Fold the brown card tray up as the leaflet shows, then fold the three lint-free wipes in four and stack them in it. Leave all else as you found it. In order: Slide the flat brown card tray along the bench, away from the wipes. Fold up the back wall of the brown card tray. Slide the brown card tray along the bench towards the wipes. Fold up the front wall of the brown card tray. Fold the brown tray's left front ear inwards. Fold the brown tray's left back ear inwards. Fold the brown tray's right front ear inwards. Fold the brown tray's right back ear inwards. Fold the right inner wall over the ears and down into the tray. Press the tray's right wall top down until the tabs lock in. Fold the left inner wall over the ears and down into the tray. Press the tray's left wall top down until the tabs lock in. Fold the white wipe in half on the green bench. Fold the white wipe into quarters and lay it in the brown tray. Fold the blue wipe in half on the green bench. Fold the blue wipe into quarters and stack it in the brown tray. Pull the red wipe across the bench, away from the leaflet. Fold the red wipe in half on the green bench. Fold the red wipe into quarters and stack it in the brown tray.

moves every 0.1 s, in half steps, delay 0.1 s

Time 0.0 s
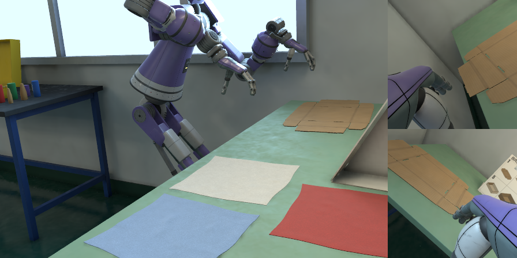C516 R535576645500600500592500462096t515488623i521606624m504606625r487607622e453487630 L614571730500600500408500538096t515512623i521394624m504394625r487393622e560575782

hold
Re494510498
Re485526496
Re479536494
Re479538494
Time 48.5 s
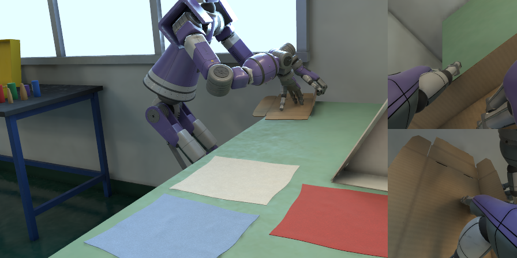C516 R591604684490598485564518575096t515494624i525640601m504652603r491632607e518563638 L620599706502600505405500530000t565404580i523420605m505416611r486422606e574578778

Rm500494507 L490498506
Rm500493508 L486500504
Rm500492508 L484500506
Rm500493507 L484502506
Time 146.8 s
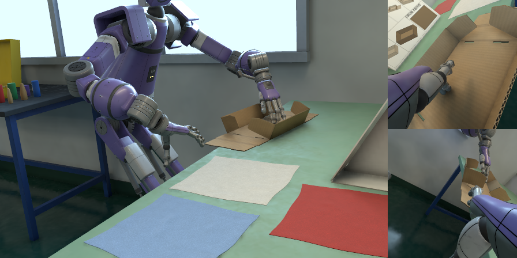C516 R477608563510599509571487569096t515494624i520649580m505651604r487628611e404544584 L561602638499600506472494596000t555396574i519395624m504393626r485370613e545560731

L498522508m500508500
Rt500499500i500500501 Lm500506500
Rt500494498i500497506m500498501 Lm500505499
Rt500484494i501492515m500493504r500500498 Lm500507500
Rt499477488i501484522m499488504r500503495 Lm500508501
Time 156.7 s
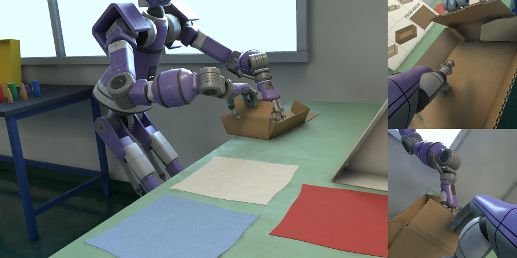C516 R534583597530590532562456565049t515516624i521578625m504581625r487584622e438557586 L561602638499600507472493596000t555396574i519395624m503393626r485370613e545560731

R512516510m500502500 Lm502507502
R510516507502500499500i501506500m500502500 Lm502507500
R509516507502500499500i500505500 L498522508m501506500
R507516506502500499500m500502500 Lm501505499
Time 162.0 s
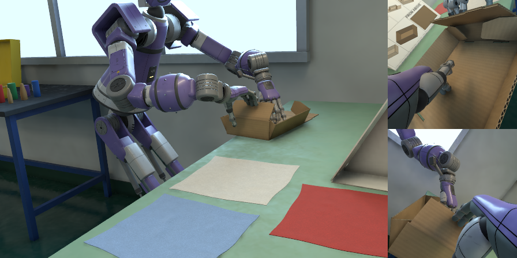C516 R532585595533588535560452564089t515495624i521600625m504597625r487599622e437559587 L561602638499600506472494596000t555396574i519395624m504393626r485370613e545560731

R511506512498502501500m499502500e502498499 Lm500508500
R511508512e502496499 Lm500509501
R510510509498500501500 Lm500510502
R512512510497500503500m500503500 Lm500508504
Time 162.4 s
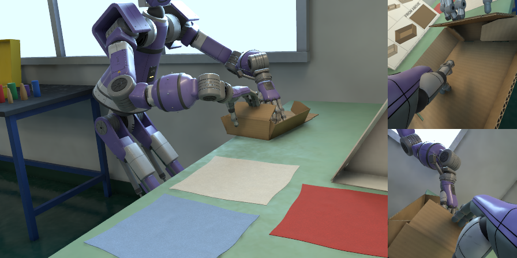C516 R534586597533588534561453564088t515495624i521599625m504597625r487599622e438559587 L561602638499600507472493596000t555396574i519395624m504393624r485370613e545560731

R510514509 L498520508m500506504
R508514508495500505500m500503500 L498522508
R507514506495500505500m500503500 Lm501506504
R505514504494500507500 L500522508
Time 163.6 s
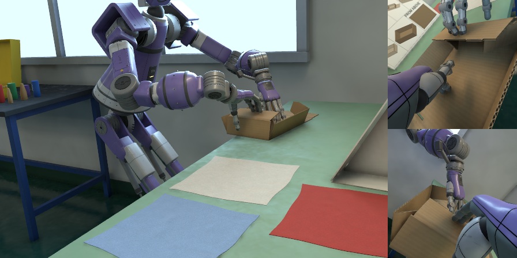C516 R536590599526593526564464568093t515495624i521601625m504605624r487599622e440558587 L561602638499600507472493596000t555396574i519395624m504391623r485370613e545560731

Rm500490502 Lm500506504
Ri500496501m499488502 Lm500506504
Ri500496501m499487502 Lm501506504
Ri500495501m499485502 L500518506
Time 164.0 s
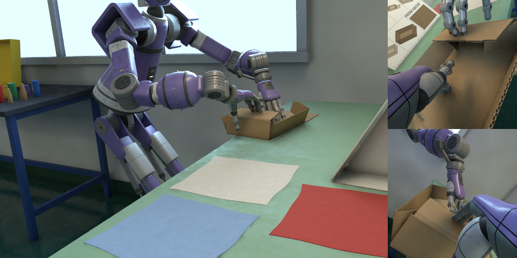C516 R536590599526593525564464568092t515495624i521600625m504605624r487599622e440558587 L561602638499600507472493596000t555396574i519395624m504393625r485370613e545560731

Rm499484502 L501506504m501507503
Rm500483502 L504492501m501508502
Ri500495501m500482502 L507474496505498504500m501509501
Rm499482502 L516460486498498499500m500504499
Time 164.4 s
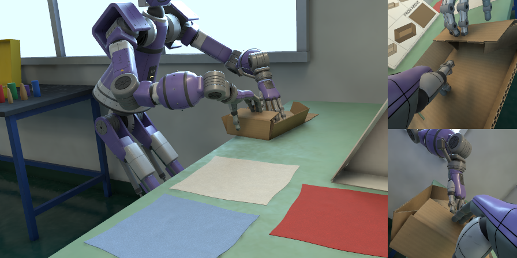C516 R536590599526593526564463568091t515495624i521599625m504604624r487599622e440558587 L561601638498600509472490596000t555396574i519395624m505398628r485370613e545559730

Rm499481502 L527454472488496497500m499497498
R497522497i500496501m499480502 L536460462481494495500m499494498
Rm499480502 L543470452477494493500
Rm500481501 L546482448475494493500m500497499
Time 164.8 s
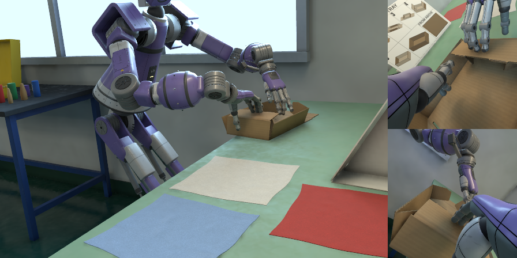C516 R536591599526593526564464568088t515495624i521597626m504600626r487599622e441558587 L567592632500600499469501595000t555396574i519395624m504396626r485370613e547557728

L545494450477492492500m500498500
Ri500499500m500482500 L545504452479492492500
Rm500481500 L540510455481494493500
L539512459481494493500
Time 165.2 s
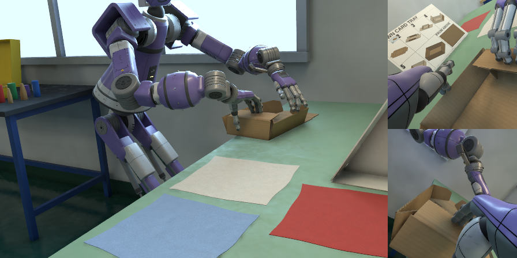C516 R536591599525593525564464568088t515495624i521596626m504600626r487599622e441558587 L576590621505599484465517592000t555396574i519395624m504393625r485370613e546557723

Ri501500500 L530512467485496494500
L522510475491498495500
Rm500481500 L512506487495498496500
Ri500501500 Le504498501
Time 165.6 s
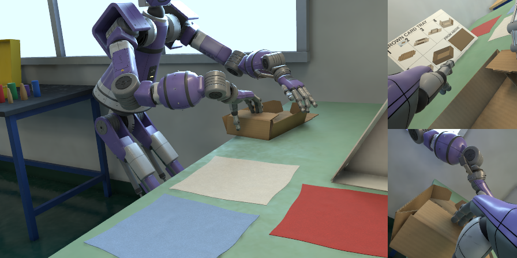C516 R536591599525593525564464568088t515495624i521597626m504600626r487599622e441558587 L582592615509597476463526589000t555396574i519395624m504393625r485370613e544558718

Rm500480499
hold
L500502500
Rm501481500 Lt501501501
Lt514512507i501500500
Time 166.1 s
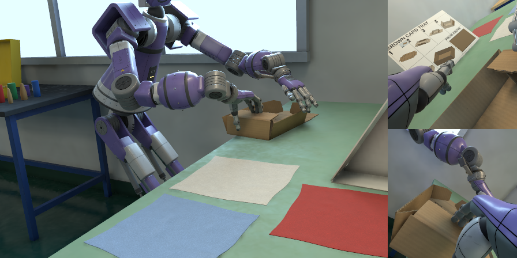C516 R536591599525593525564464568088t515495624i521598626m503598625r487599622e441558587 L582592615510596475463527589000t556396574i519395624m504393625r485370613e544558718

Rm501482500 Lt523539524r501503502
Lt509568541i502499500r502513506
Lt471587542r502516507
Lt442579525r502516505
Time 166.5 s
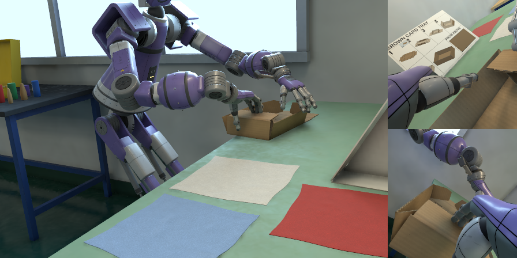C516 R536591599525593525564464568088t515495624i521598626m504598625r487599622e441558587 L582592615510596475463527589038t574446607i521394624m504393625r486380618e544558718

Lr501510503
Rm501483500 Lt473524497
Lt490508498
L501502498r500501500
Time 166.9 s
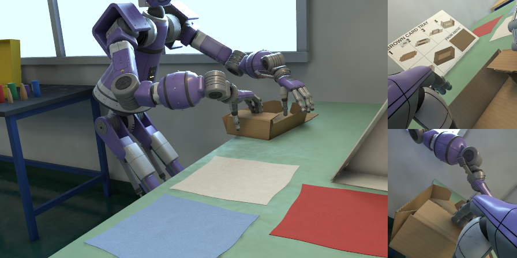C516 R536591599525593525564464568088t515495624i521598626m504598625r487599622e441558587 L582592615510596475463527589096t518511624i521394624m504393625r487392622e544558718

L498506499
L496512501498500499500t499500500
Rm500483501 L495516503496500499500
L493518504497500497500
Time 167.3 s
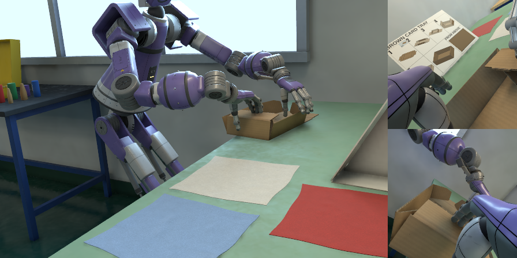C516 R536591599525593525564464568088t515495624i521598626m504598625r487599622e441558587 L581594615510596474463528589096t515512623i521394624m504393625r487393622e544559719

L490516506497500497500
L488516507
L487514509498500499500
Rm500484500 L487512509
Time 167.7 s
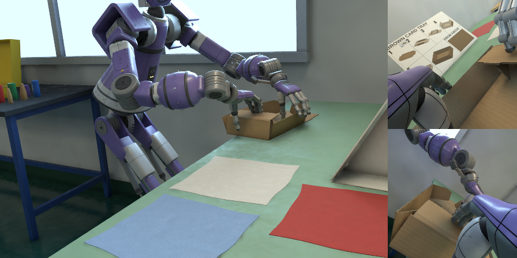C516 R536591599525593525564464568088t515495624i521598626m504598625r487599622e441558587 L579597616512595472464530588096t515512623i521394624m504393625r487393622e542562722

L491508510
L492506508i500502501
L495506505
Li501505502
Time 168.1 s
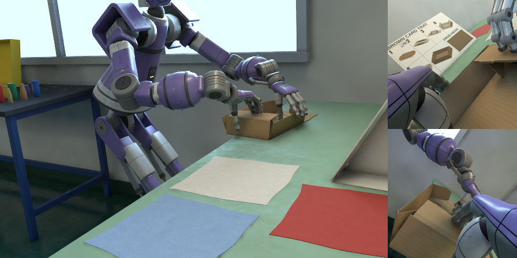C516 R536591599525593525564464568087t515495624i521598626m504596625r487599622e441558587 L577597618512595471463531588096t515512623i520391623m504393625r487393622e541564724

Rm500487501
Li501506502
Rm500488501 Li501507503
L500510500
Rm500489501 L500512500i501507503
L498514499
L498516499
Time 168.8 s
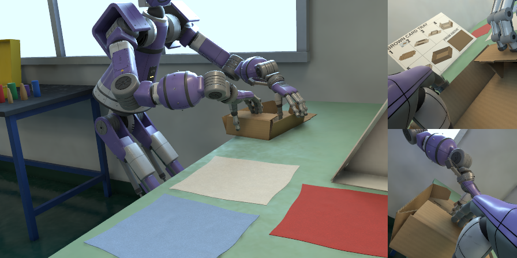C516 R536591599525594525564465568087t515495624i521598626m504596625r487599622e441558587 L577598618512595471463532588096t515512623i521391623m504393625r487393622e541564724

Rm500490502 L498520501i501508503
Li502509503
hold
Rm500491501 Li502510503
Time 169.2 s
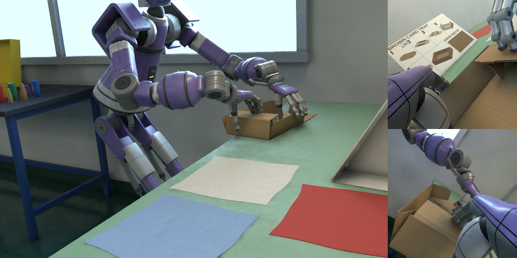C516 R536591599525594525564465568087t515495624i521598626m504597626r487599622e440558587 L577598618513595470463533587096t515512623i521392623m504393625r487393622e541564725

hold
Li501511504
Rm500492501
R498514499
R498510499496500507500 Li501512504
R493508504495504509500m500493500 Li501513504
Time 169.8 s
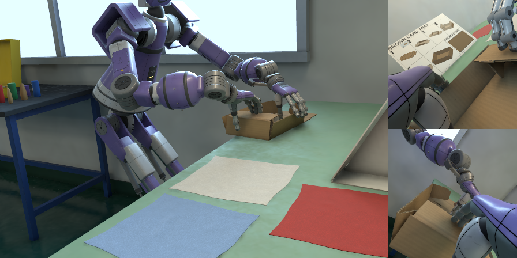C516 R536591599525594525564465568087t515495624i521598626m504597626r487599622e440558587 L577598618513594470463533587096t515512623i521392623m504393625r487393622e541564725

R485508510495508509500 L495518503504502501500
R478510521493514510500 L492518506i501513504
R474510526493518510500m500494501 L492516506502502501500
R472512532495522511500m501495501 L495512505
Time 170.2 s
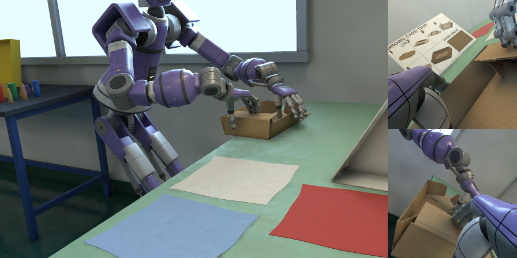C516 R533590601523595520571469564087t515495624i521598626m503596625r487599622e436558586 L577599618512595470464532587096t515513623i521400626m504393625r487393622e541565725

R472512534495524509500m502496501 L495512505500500500500i501504501
R473512536495524509500 L494512507499500498500t500498501i500502501
R475512537495524509500m503495501 L492514506i500501500
R478510535497524510500m503495501 L494514507498502499500t501498501i500501500
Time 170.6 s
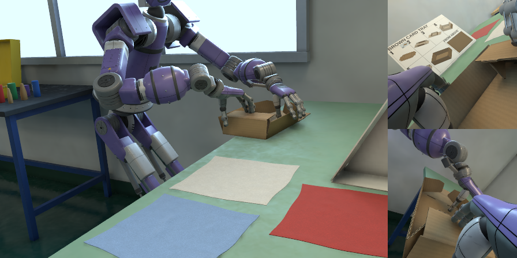C516 R528590607524596514582473550088t515495624i521598626m502597625r487599622e426556585 L576599619513594469464534587096t514514622i522399626m504393625r487393622e540566726

R481510532497524510500m504495501 L494514507498500499500i500499500
R486510529497524510500m504495501 L496514507498500499500t502496501i500498499
R487510530498526508500 L496516505i500497499
R488510528500526508500m503495501 L497516503t503497501
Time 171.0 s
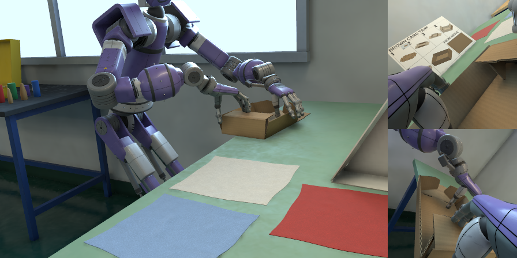C516 R525590613523597508591476534088t515495624i521598626m504598625r487599622e421555585 L575598620513594468464535587096t513513623i521398625m504393625r487393622e540566728

R490510526500524508500 Lt503497501i500498499
R493510523498526508500m502495501 Lt504498501i500498499
R494510521498526508500
R498512520500526508500 Lt505498501i501498499
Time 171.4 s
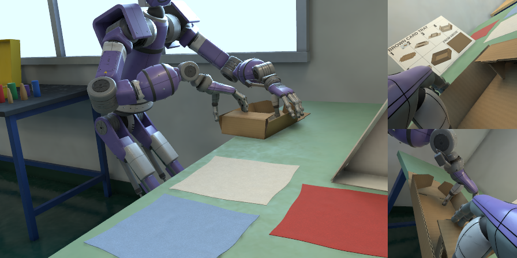C516 R524589617523597503596477516088t514495624i521598626m504598625r487599622e420559588 L575599620513594469464534587096t513512623i521396625m504393625r487393622e540566728

R503512519500526506500t502501500m502495501
R505512518501526504500t505503501 L499516502496500499500t506498501i500497499
R508512517501526504500e524532525 Li500496499
R511512513501526504500t504505501m500497501 Lt506498501
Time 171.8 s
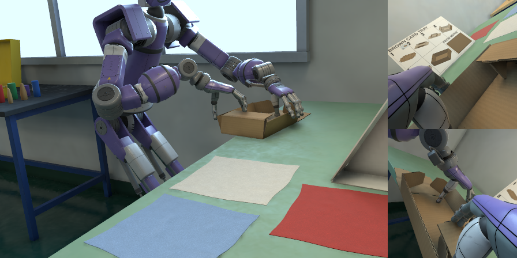C516 R525589620523597499597477498088t515494624i521598626m505596625r487599622e422566593 L575599620513594468465534587096t514512623i521396625m504393625r487393622e540566728

R514512510501528504500t500501500m500499501 Li500499500
R514514508501528504500 Lt506499500
R516514502501526504500m499504502
R521516493499520504500t499499500m499506502 Lt507499500
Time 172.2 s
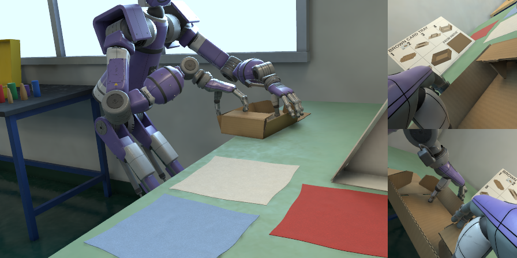C516 R527589623523597495595476479083t516496624i521598626m505591625r487599622e427573599 L575598621513594468465534587096t514511623i521395624m504393625r487393622e540566728

R525516484499516504500m499508502
R526516480501510504500m499507501
R524516480501508504500m498506501
R516514486t500507502 Lt507498500
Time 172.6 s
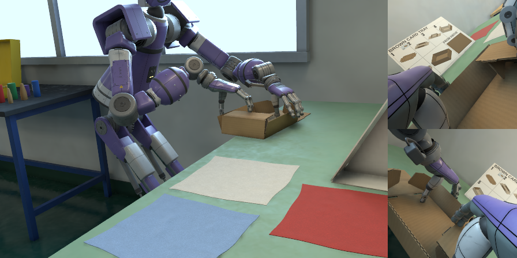C516 R531590620523597492592476471094t515489623i521598626m505598626r487599622e432576603 L575598621513594468465535587096t514510623i521395624m504393625r487393622e540566729

R508512492t500509502m499503500
Rm499503500r500499500 Lt508499500
Rt501513503i500497500m500499500r500496500 Lt507499500
Rt501517503i499495501m500497500 Lt508499501
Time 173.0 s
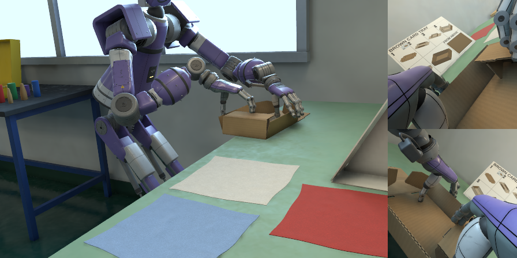C516 R532590620522597491592476470096t514489623i521598626m504602625r487598622e434576603 L575599621513594468465535587096t515509623i521394624m504393625r487393622e540566729

Rt502517503i499495501m500496500 Lt509500500
Rt501516503 Lt508499500
Rt501512503i500501500m501497501 Lt507499500
Rt501509502
Rt501508502i500503500m501497501 Lt505499500
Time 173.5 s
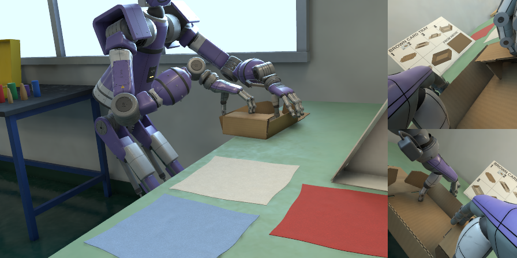C516 R532590619522597491592477469090t514492624i520593627m503602625r487595622e434576603 L575599621513594468465535587096t516509623i521395624m504393625r487393622e540566729

Rt501511502i501500500
Rt501514502i500498500m501496500 Lt504499500
Rt501516502i500496500m501495500
hold
Rt501512502i500501500m501496501
Rt501508502i500503500m501497501 Lt504500501
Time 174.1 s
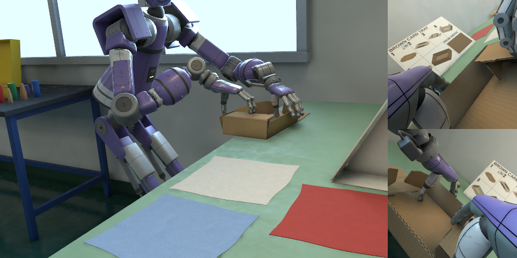C516 R532591619522597491592477469087t514495624i521592627m503602625r487595622e434576603 L575599621513594468465535587096t516509622i521394624m504393625r487393622e540566729

Rt502506502i500503500
Rt502505501i500503499m501498500 Lt504499500
Rt501509502i500500499m501498501 Lt504499500
Rt501513502i500498500m501497501
Rt501511502 Li501498499
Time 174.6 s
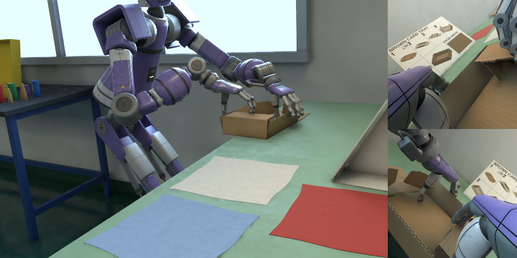C516 R532591619522597491592476469090t514493624i521595626m503601625r487595622e434576603 L575599621513594468465535587096t515509622i521395624m504393625r487393622e540566729

R505506497502500501500t501509502i500500501
Rt501507501i500501500m501498500 Lt504499500
hold
Rt501511502i500499500m501497501
R504506499
Rt501508502i500501500m501498501
hold
Ri500501500
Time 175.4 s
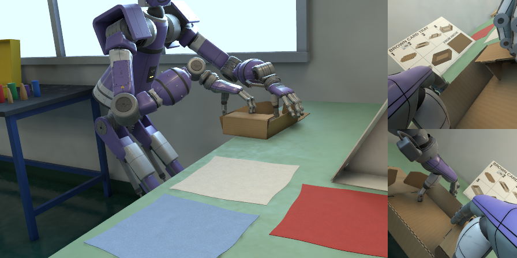C516 R532591619523597492592476469089t514493624i521595626m503601625r487595622e434576603 L575599621513594468465535587096t515509622i521395624m504393625r487393622e540566729

R505504497t501511502i500499500
Rt501513502i500497500m501497500
R503502497499498496500
R502500499497496489500
R501496498492494483500t501509501i500501500 Li501498499
R501496498491494479500t501505501r500498500
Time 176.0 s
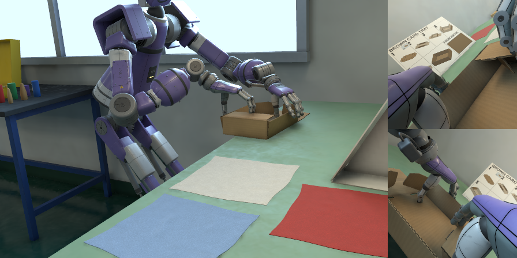C516 R532590619526596491591472470083t514498625i521592626m504599625r487595622e432576603 L575599621513594468465535587096t515509622i521395624m504393625r487393622e540566729

R499494498491494474500t501502500i500502499
R499494498493494475500t500501500
R499496498493494479500t500501500i500502500m500501500
R501498498494496486500t500501500i500502500 Li500496498
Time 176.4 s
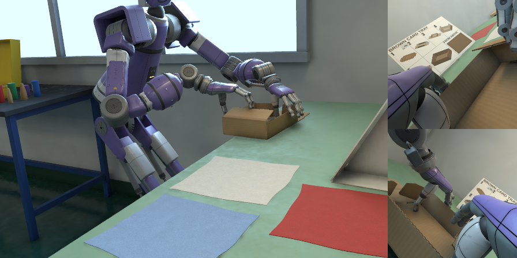C516 R533588619544589486586454477083t515498625i521594626m504598625r487594622e422577605 L575599621513594468465534587096t515508622i522396625m504393625r487393622e540566729

Rt499500500
R501502498501498498500
Rt499500500i500501500 Li500495498
R501502498500500500500 Li500495497
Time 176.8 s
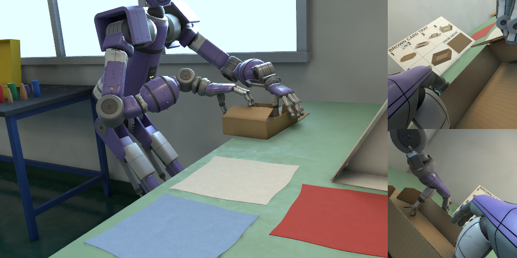C516 R533588619548586485584450479085t516497625i521595626m504599625r487594622e420577605 L575599621513594468465534587096t515508622i521396625m504393625r487393622e540566729

Li500494497
Li500498500
Lt503499501i500502501
Li501500500
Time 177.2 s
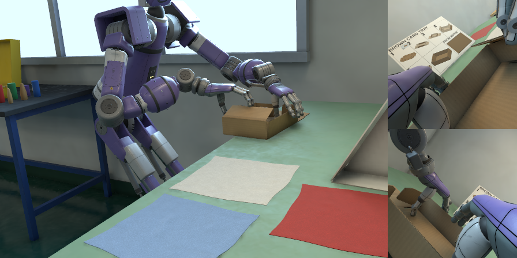C516 R532588619548586485584450479086t516497625i521596626m504599625r487594622e420577605 L575599621513594468465534587096t515508622i521393624m504393625r487393622e540566729

R502502499 Li500502501
Li500499500
Li500498499
L499516498
Li500497499
Li501494498
hold
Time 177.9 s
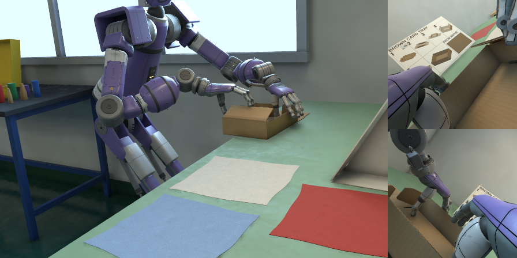C516 R533588619548586485584450479086t516497625i521596626m504599625r487594622e420577605 L575599620513594468465534587096t515509623i521395625m504393625r487393622e540566728

Li500498499
Li500502501
hold
Li500499500
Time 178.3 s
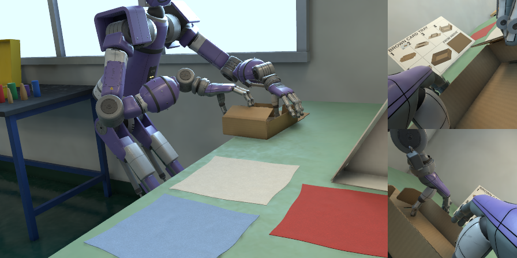C516 R533588619548586485584450479086t516497625i521596626m504599625r487594622e420577605 L575599620513594468465534587096t515508623i522393624m504393625r487393622e540566728

Li499500500
L497518497498502499500
L497520497498504499500i500499500
L496522499496506499500
L496522499496506499500
L496524499498506499500
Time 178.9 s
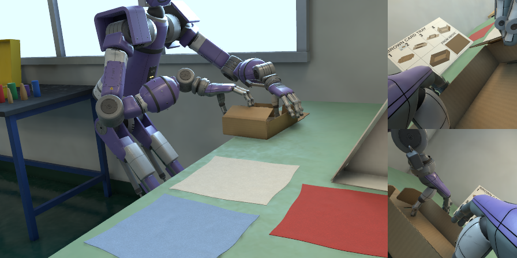C516 R532588619548586485584450479086t516497625i521596626m504599625r487594622e420577605 L574599620512594468467534588096t515509623i521394624m504393625r487393622e540565728

L497524497498506499500i501496498
L496524499496506499500i501494498
hold
hold
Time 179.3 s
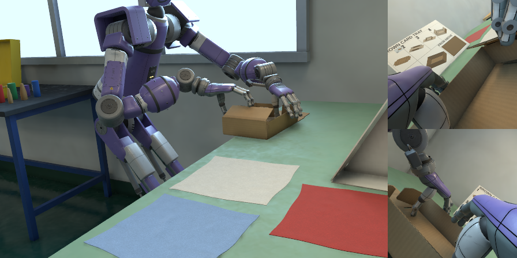C516 R533588619548586485584450479086t516497625i521596626m504599625r487594622e420577605 L574599620511594468471534590096t515509623i522392623m504393625r487393622e542564728

Li500498499
Lt502499502i499510504m500505500r500505500
L498524499t500503501i499506503m500501500r500500499
L498524499496502501500t501504500m500499500r500499500
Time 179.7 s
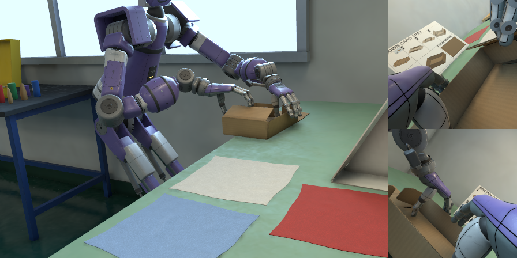C516 R532588619548586485584450479086t516497625i521596626m504599625r487594622e420577605 L574599620511594468472534590096t515508624i522393624m504396625r488396622e542564729

L498524501496504501500t501506498r500497500
L498524501498504499500t502506498
L498524501498504499500
L497524503t502507497
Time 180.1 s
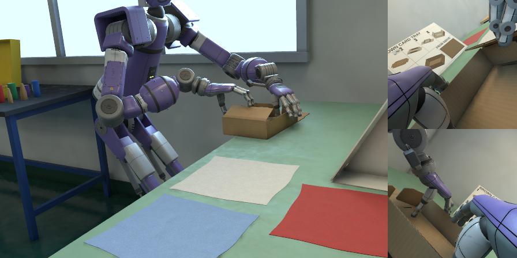C516 R533588619548586485584450479086t516497625i521596626m504599625r487594622e420577605 L573599619510594467474535590096t514509624i520395624m504394625r487393622e542563728

Lt502507498
Lt502508497i501499500
Lt503509497
hold
Lt503510497
R501502498501500502500 Lt503511496
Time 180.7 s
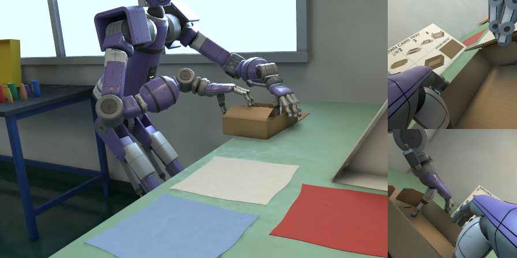C516 R532588619548586485584450479086t516497625i521596626m504599625r487594622e420577605 L573599619509594467475535590096t514509624i521394624m504394625r487393621e542563728

R498504493502500507500 L499526504t504511496
R498506491505502512500 Lt504512496
R498506491506504516500e518488482 L498526506
R503506497505504518500 Lt504512496
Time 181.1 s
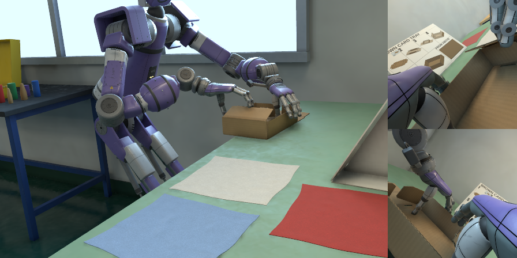C516 R532588618544589486586454478086t516497625i521596626m504599625r487594622e421576604 L573599619509594467475535590096t514510624i521394624m504394625r487393621e542563728

R507508498505504520500
R508510500504506522500
R510508501504508522500 Lt504512496
R512508501505508520500 Lt504513495
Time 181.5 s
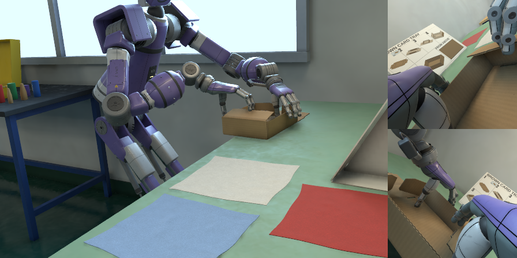C516 R532590618532594488590466474086t515496625i521596626m505599625r487594622e428575602 L573598619509594467475535590096t514510623i521394624m504394625r487393621e542563728

R513510499503508519500 Lt505513495
R511510499502508521500
R509510498504508522500
R508510500505508520500 Lt504512495
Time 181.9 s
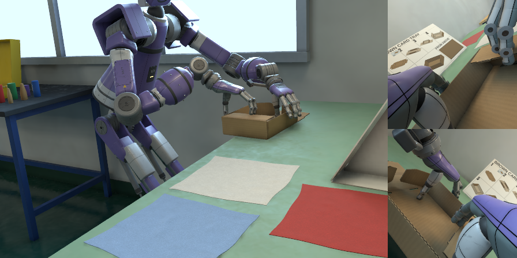C516 R533591618517598488593480468087t514496624i521596626m505599625r488593622e437576603 L573599619509594467475535590096t515512623i521394624m504394625r487393621e542563728

R506510500505508520500
R506510500504508522500
R505510497504508522500t501500500i500501500r500504500
R503510497505508520500t500501500r500499500 Lt503509496
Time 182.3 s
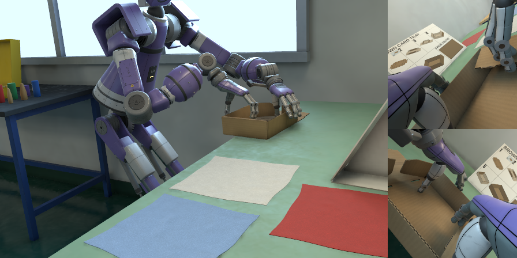C516 R534593618502600491592494462086t515496625i521596626m504599625r488593622e446576605 L573599619509594467475535590096t516514622i521394624m504394625r487393621e542563728

R503510497505508518500t501500500i500501500r500505500 Lt503508497
R501510496504506516500
R501508496503504511500t500501500i500499500r499498500 Lt503507497
Rt500499500i500500499r499503500 Lt503506498
